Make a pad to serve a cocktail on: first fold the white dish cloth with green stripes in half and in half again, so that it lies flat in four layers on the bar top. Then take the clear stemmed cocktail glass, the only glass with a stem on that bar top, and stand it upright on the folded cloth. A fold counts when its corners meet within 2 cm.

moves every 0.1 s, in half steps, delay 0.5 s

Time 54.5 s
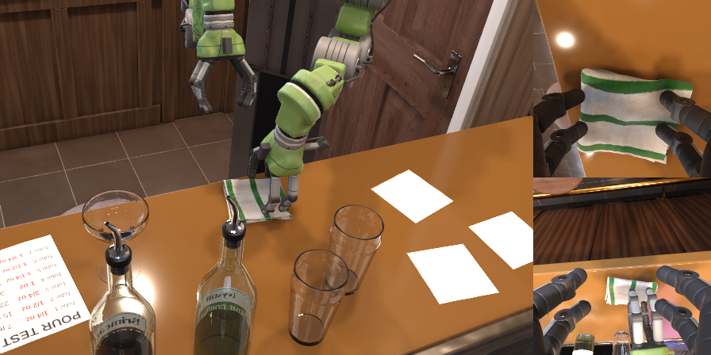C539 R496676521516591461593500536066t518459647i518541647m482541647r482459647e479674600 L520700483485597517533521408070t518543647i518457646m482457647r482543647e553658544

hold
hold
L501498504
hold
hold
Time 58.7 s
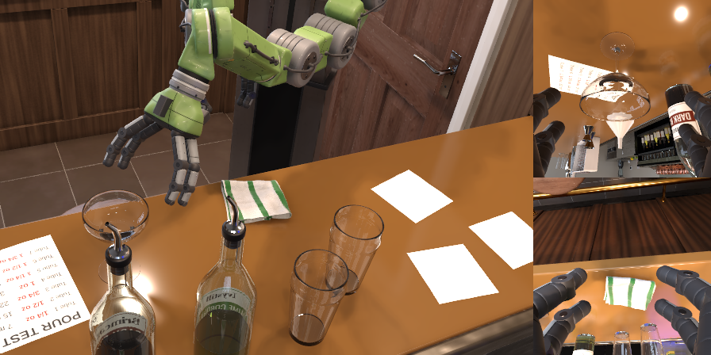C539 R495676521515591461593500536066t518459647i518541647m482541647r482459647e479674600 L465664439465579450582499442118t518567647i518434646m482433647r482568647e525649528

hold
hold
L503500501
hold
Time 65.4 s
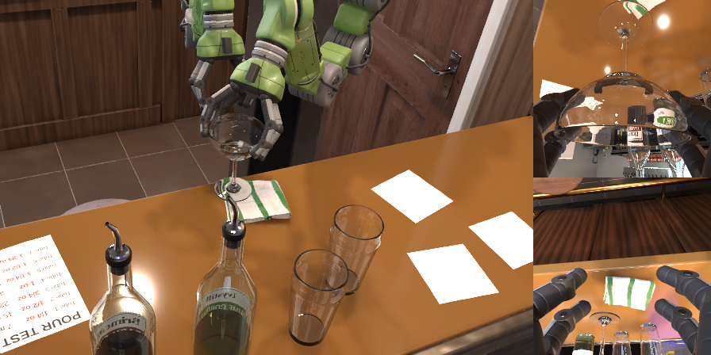C539 R496676521516591461593500536066t518459647i518541647m482541647r482459647e479674599 L505662472471576442590500456077t518550647i518456647m482451647r482550647e546674552

L506510506
hold
hold
hold
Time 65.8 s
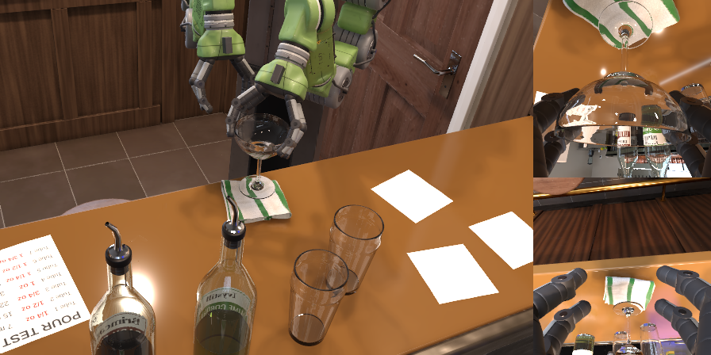C539 R496676521516591461593500536066t518459647i518541647m482541647r482459647e479674599 L514668478472576442590500457078t518550647i518456647m482450647r482550647e552680558

hold
L499498503
hold
L499498503
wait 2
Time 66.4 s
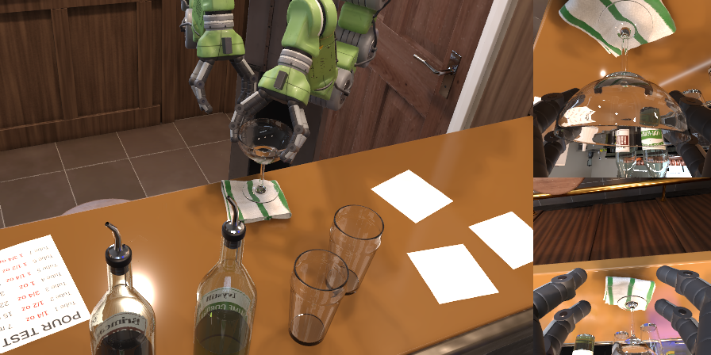C539 R496676521516591461593500536066t518459647i518541647m482541647r482459647e479674599 L515670478473577442590500457078t518550647i518456647m482450647r482550647e553681559

hold
L498500501
L495504497
L494506495
L494504495
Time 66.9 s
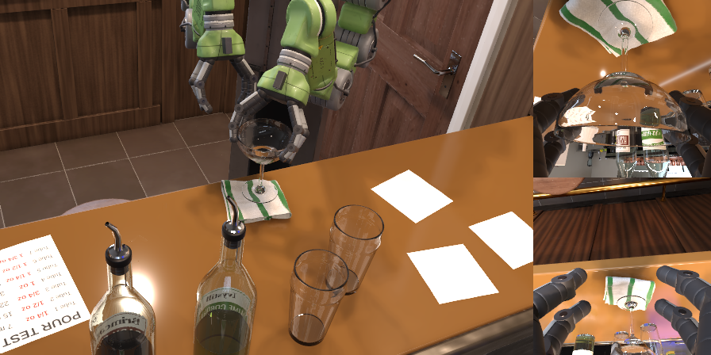C539 R496676521516591461593500536066t518459647i518541647m482541647r482459647e479674599 L515670478473577442590500457078t518550647i518456647m482450647r482550647e552681559

L495504497
L497506499
L497508499
L498508501
L499508503
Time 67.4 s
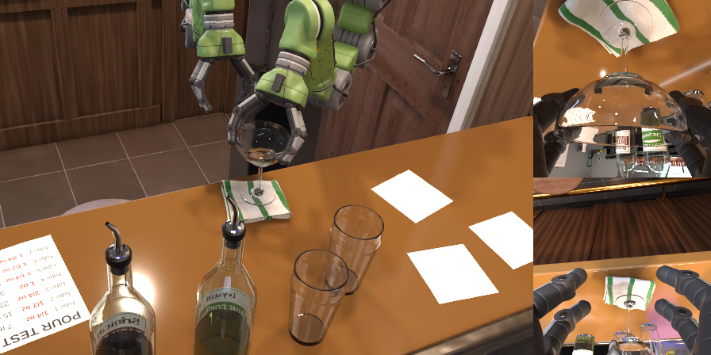C539 R496676521516591461593500536066t518459647i518541647m482541647r482459647e479674599 L514671477473577442590500457078t518550647i518456647m482450647r482550647e552682558

L501510502
L501510502
L501508504
L501508504
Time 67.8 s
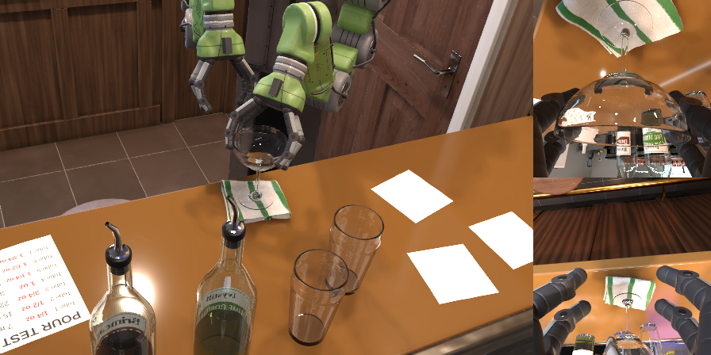C539 R496676521516591461593500536066t518459647i518541647m482541647r482459647e479674599 L513673476473577442590500457078t518550647i518456647m482450647r482550647e552683558

L501508504
L501506502
hold
hold
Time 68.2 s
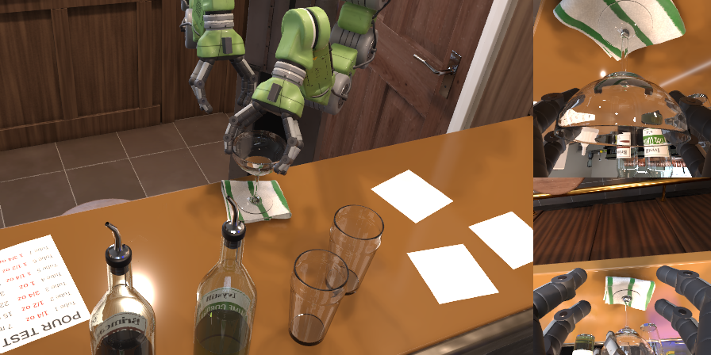C539 R496676521516591461593500536066t518459647i518541647m482541647r482459647e479674599 L513675476473577442590500457078t518550647i518456647m482450647r482550647e552685559

L499496503
L499490503
L500486500
L499482498
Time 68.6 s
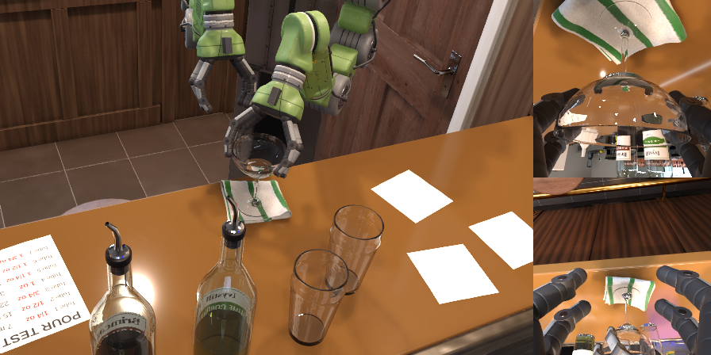C539 R496676521516591461593500536066t518459647i518541647m482541647r482459647e479674599 L513677476473577442590500457078t518550647i518456647m482450647r482550647e553686560

L498488494
L495494491
L495498489
L497500490
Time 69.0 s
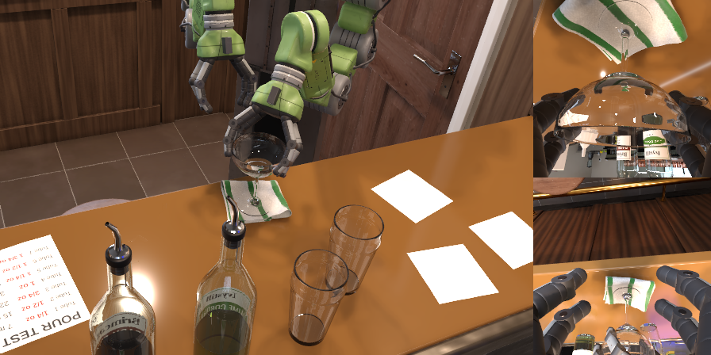C539 R496676521516591461593500536066t518459647i518541647m482541647r482459647e479674599 L513676476473577442590500457078t518550647i518456647m482450647r482550647e552685559

L499504496
L500506500
L499508503
L501508504
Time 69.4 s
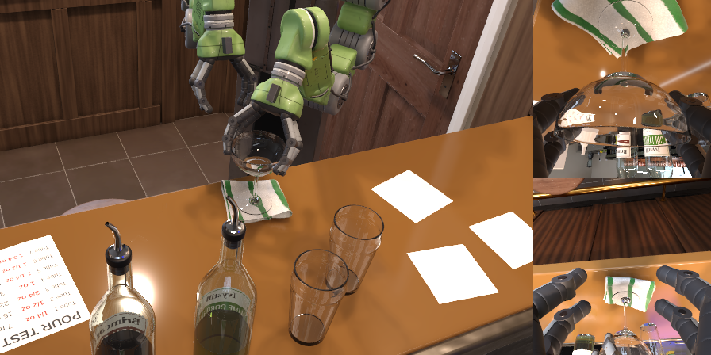C539 R496676521516591461593500536066t518459647i518541647m482541647r482459647e479674599 L512674474473577442590500457078t518550647i518456647m482450647r482550647e551683557

L501508504
L501506502
hold
hold
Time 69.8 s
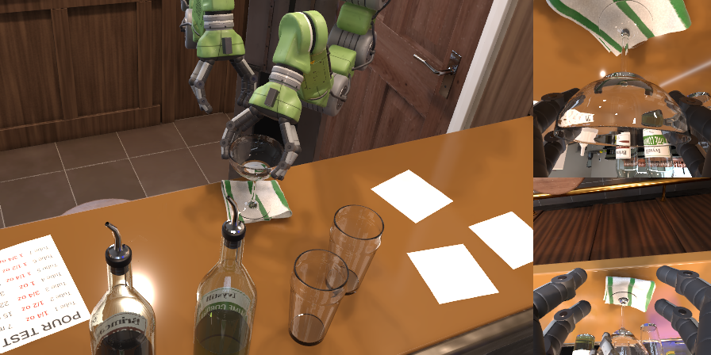C539 R496676521516591461593500536066t518459647i518541647m482541647r482459647e479674599 L512676472473577442590500457078t518550647i518456647m482450647r482550647e551684557

hold
L501498502
hold
hold
